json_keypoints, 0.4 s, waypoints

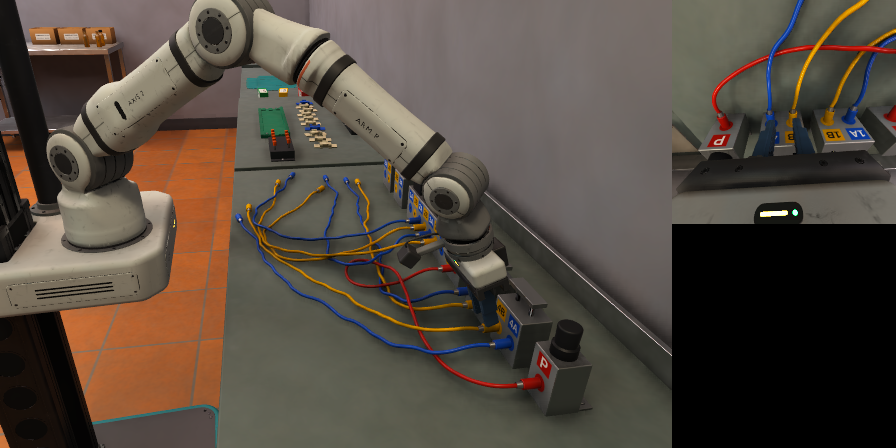R 664 -391 932, 33 0 -94, 1 100 0, 24. Base. Camera 303 -938 1377, 20 88 -44, 98 -22 1
{"arm": {"points": [624.1, -390.5, 1045.3, 663.7, -412.7, 932.1, 664.3, -368.8, 932.2]}, "base": [0.0, 0.0, 0.000]}

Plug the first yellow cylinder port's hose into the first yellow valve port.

{"arm": {"points": [622.8, -253.8, 1052.3, 667.7, -262.7, 939.2, 655.3, -220.6, 939.5]}, "base": [-0.1, 0.0, 0.000]}
